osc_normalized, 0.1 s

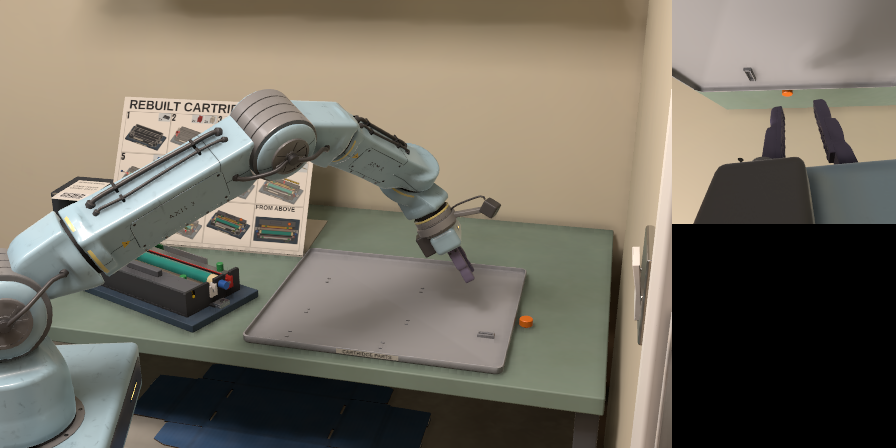R 706 331 868, 49 -16 -85, 16 98 -9, 30. Base. Camera 447 -1078 1529, 3 93 -37, 100 -4 -2

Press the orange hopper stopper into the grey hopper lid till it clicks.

[0.138, -0.065, -0.019, 0.023, -0.049, -0.056, 0.17, 0.000, 0.000, 0.000]
